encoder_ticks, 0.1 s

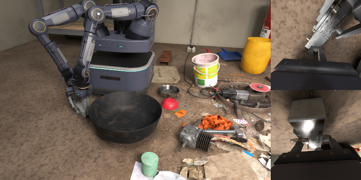R joints 38 93 -2 95 -55 -33 -39, 380 -161 34, 42 49 -76, -76 64 0, 81. L joints -44 106 -29 63 33 28 101, 432 -90 64, -1 -1 -100, -99 12 0, 16. Torso joints 25. Camera 1341 425 695, -86 -20 -46, -23 97 1
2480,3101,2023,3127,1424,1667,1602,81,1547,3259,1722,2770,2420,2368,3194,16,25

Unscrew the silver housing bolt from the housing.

2482,3102,2022,3125,1421,1672,1606,71,1512,3273,1668,2775,2525,2391,3453,0,25
